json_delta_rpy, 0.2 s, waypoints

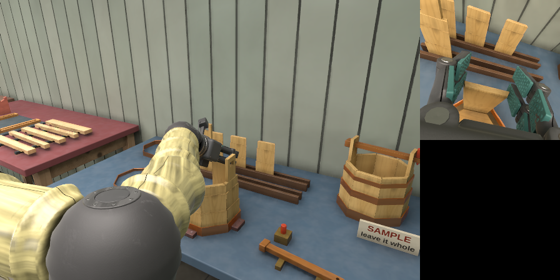R 804 -228 166, 79 29 -54, 35 -94 0, 66. Camera 273 -903 563, 54 75 -37, 80 -59 -3

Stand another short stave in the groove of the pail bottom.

{"arm": {"position": {"x": -0.7, "y": 0.2, "z": -5.9}, "grip": 0.56}}
